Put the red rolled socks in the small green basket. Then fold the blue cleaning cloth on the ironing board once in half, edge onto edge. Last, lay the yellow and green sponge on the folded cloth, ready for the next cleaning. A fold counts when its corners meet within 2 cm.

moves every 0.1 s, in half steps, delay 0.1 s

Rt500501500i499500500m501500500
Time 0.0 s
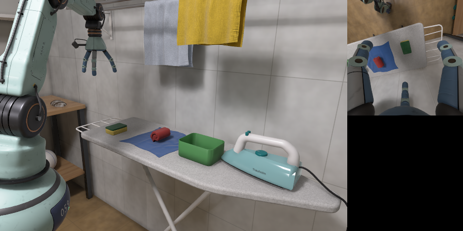C517 R414535535500600500490500599142t500418647i571541647m429541647e405467449

R507508498500502500500t500512500i490494500m510494500
R517520492500504500500
R519524491500506500500t500510499i491495499m509495499
R512514495t500507499i491495499m509495499
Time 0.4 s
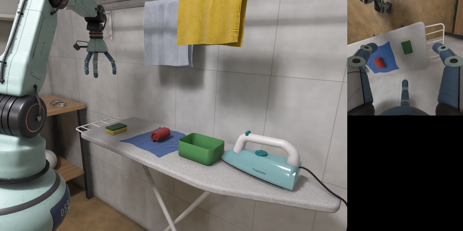C517 R416539534500600500492500600124t500430647i560535647m440535647e406466448

Rt500506500i490495500m510495500
R500500500t500505500i496497500m504497500
Rt500506500i496497500m504497500
Rt500501500i498499500m502499500
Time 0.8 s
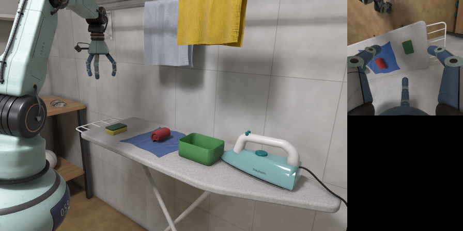C517 R417539534500600500493500600107t500438646i553530647m447530647e406466448

Rt500505501i486492500m514492500
Rt500502500i498499500m502499500
Rt500504500i495497500m505497500
R507506498500502500500i505503500m495503500
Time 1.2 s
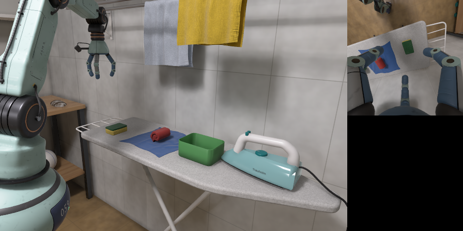C517 R417539534500600500493500600094t500441647i546527647m454527647e406466448

R520516497500506500500t500501500
R537530494500514500500
R554544493500524500500
R563552491500530500500
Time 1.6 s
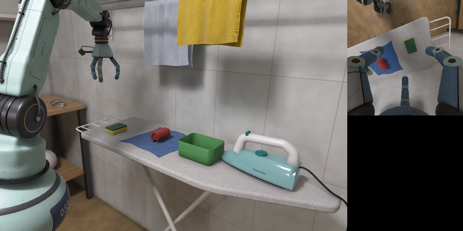C517 R424546533500600500504500600099t500442647i550529647m450529647e409467449

R565554492500532500500
R563552491500534500500
R561550491500536500500
R561550491501536498500
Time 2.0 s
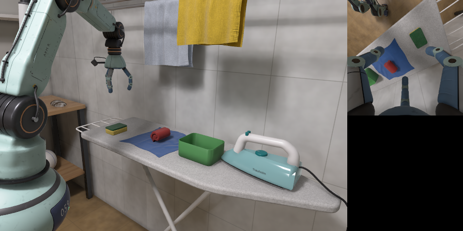C517 R438557530499600500529500596099t500442647i550529647m450529647e414469451

R561550491501534498500
R561552491500534500500
R565554492500534500500
R571558492500530500500
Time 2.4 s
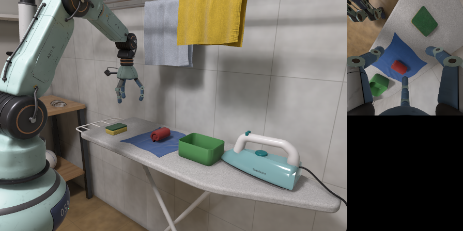C517 R452569528499600500553500585099t500442647i550529647m450529647e421473454

R576562489501526498500
R578564490501518498500
R578564490
R576564489
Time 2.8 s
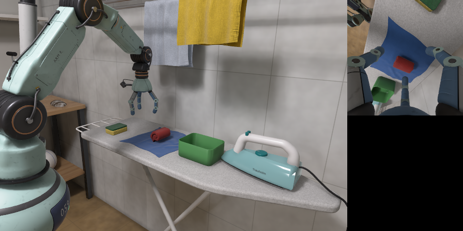C517 R469583525499600500565500576099t500442647i550529647m450529647e430480459

R579564488
R578564490
R578566490
R574568490
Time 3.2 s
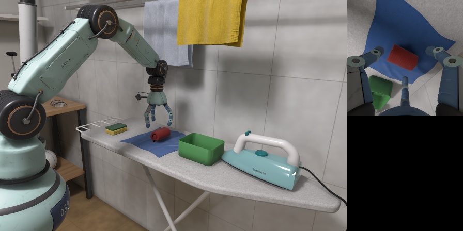C517 R486597522499600500564500577099t500442647i550529647m450529647e441491463

R570570489
R555574491
R530570496
R513558500
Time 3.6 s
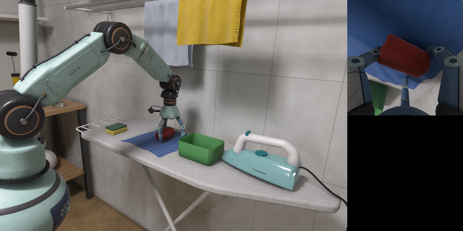C517 R498612521500600500564500577100t500441647i552528646m451527646e450502466

R501548498
R501552498m498503501
Ri497502501
Rm498504502
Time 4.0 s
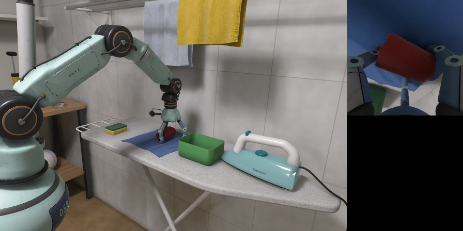C517 R498612521501600501564499576100t500441646i552527645m451527645e450503467

Ri496503502m497504502
Rt500504501i494502502m502502502
Rt500507501i492499502m506498502
Rt500506501
Ri492498501
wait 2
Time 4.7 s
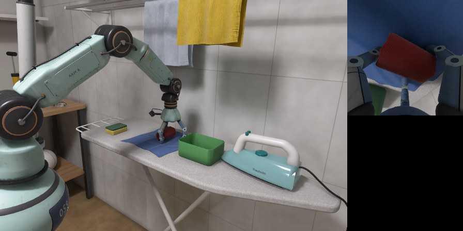C517 R498612521501600501564499576100t500441646i552527645m451527645e450503467

Rt500503501i495500502m504499502
Rt500508501i489497502m509496501
Rt500512501i483493501m515493501
Rt500515500i480492500m518491500
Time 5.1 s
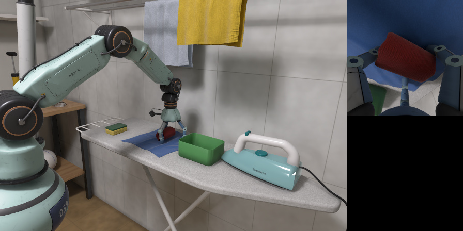C517 R498612521501600501565499576100t500441646i553527645m451527645e450503467

hold
hold
Rt500516500i480492500m519490500
hold
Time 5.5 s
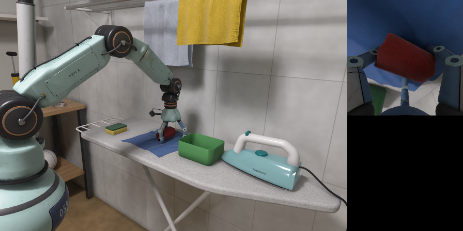C517 R498612521501600501565499576098t500441646i550526645m452527645e450503467

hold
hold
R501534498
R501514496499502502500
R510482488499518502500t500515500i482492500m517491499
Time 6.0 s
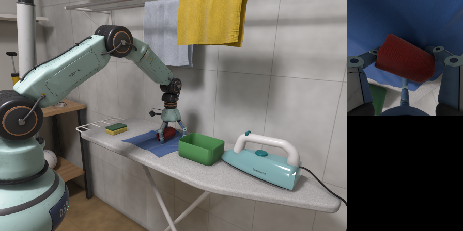C517 R498612521501600500565499576089t500445646i546525645m457524645e450502466

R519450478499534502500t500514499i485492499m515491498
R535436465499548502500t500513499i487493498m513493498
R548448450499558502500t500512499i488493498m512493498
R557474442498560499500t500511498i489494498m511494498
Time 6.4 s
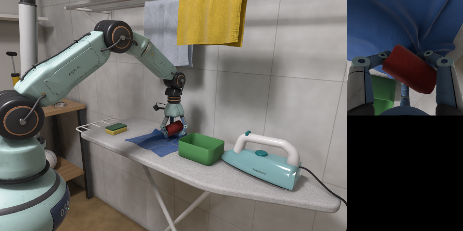C517 R504602514499600500584500555049t500464645i527516644m475515644e451498460

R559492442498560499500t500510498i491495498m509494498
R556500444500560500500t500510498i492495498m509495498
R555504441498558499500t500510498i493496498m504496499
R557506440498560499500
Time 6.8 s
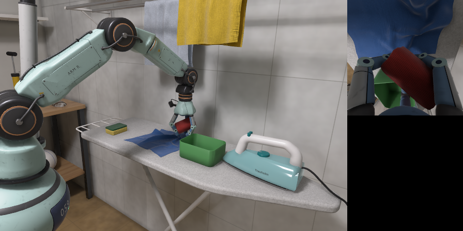C517 R516600502500600500599500512033t500470645i520511643m483511643e456498454

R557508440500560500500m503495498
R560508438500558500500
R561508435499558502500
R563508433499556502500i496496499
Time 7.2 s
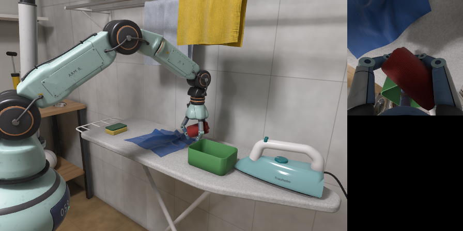C517 R528600488499600499594500467032t500471645i519511643m483510644e462502448

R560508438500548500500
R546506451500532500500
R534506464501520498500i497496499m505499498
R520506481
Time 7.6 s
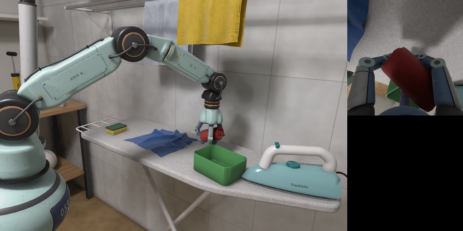C517 R539601477499600499579501439030t500471645i518511644m482508644e467506443

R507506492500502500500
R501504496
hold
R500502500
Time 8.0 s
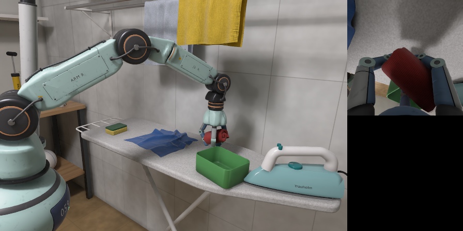C517 R541601475499600499577500436030t500472645i518511644m483510644e468506443

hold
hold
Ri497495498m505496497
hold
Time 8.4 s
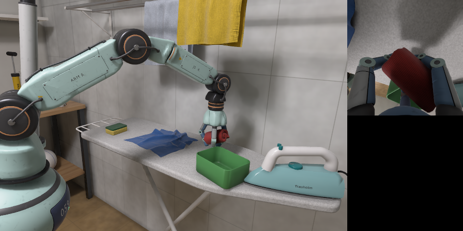C517 R541601475499600499577500437030t500472645i518511644m483511644e468506443

hold
hold
R499482504
R498460506
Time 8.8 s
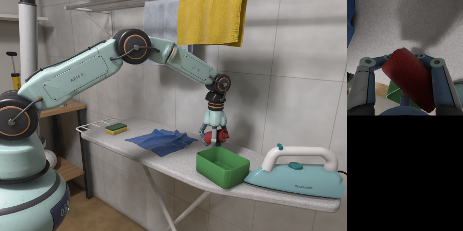C517 R541600475499600499577500437030t500472645i519510644m483511644e467506443

R499436502
R499428489t500506498i497496498m505494497
R504450457500508500500
R509478428500516500500
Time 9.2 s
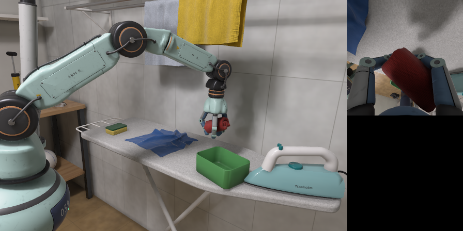C517 R541587472499600499576500435030t500472645i519510643m483510644e464499440

R511498414502520501500
R510504409502522501500
R509508411500524500500
R510506415498522499500
